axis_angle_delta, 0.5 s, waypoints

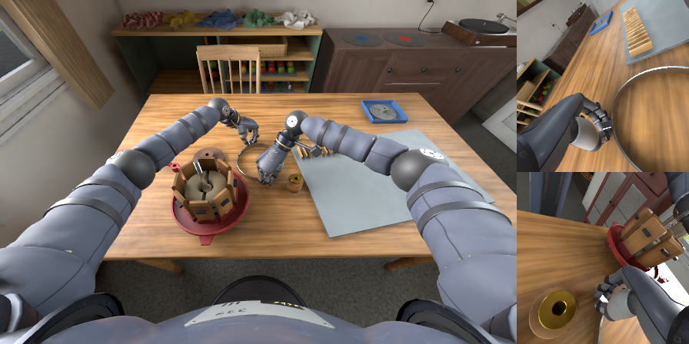R 497 -36 17, 0 0 -100, -63 78 -1, 5, tips 15 36 125, 24 54 125, 6 58 126, -10 40 61, -21 40 55. L 691 46 16, 0 0 -100, -62 78 0, 4, tips 15 -36 123, 24 -59 125, 6 -51 123, -10 -40 63, -21 -39 57. Base. Camera 124 1 570, 60 1 -80, 2 -100 0

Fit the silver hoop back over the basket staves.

right position: -1.1 1.2 7.9; rotation: 0.02 0.02 -1.00 2.3; gripper: 0.0; thumb: 0.2 1.8 -0.6; index: -0.1 -0.4 -0.1; middle: -0.1 -1.2 -0.5; ring: 0.0 0.0 -0.3; little: 0.0 0.1 -0.4
left position: -0.8 0.4 7.9; rotation: -0.02 -0.03 -1.00 2.3; gripper: 0.0; thumb: 0.1 -1.3 -0.4; index: -0.2 1.1 -0.4; middle: 0.0 0.2 0.0; ring: 0.0 0.0 -0.5; little: 0.0 0.0 -0.4
